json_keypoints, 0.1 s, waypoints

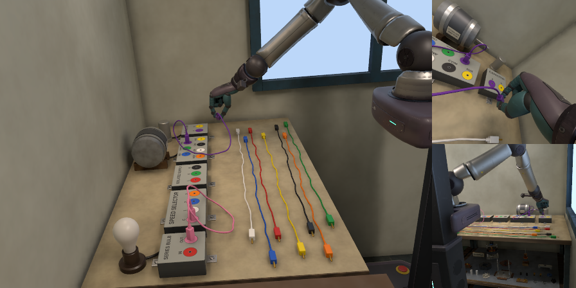R 583 -397 96, 16 -14 -98, 94 -27 20, 2, tips 16 34 124, 16 57 125, 7 45 63, -10 42 56, -22 42 51. Base. Camera 600 985 580, 0 -92 -40, -100 3 -8
{"arm": {"points": [563.5, -379.6, 213.6, 573.0, -393.6, 94.3, 593.5, -399.6, 98.6], "thumb": [16.3, 34.2, 123.8], "index": [16.0, 56.7, 125.1], "middle": [6.6, 45.2, 62.8], "ring": [-10.4, 42.1, 56.2], "little": [-21.8, 41.5, 51.4]}, "base": [0.0, 0.0, 0.000]}

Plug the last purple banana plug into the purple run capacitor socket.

{"arm": {"points": [581.2, -429.0, 233.3, 607.3, -404.5, 118.4, 624.3, -414.5, 121.8], "thumb": [20.7, 61.7, 111.4], "index": [21.1, 30.4, 112.1], "middle": [6.6, 43.8, 63.9], "ring": [-10.1, 42.0, 56.3], "little": [-20.9, 40.2, 52.6]}, "base": [-0.6, 0.2, 0.000]}
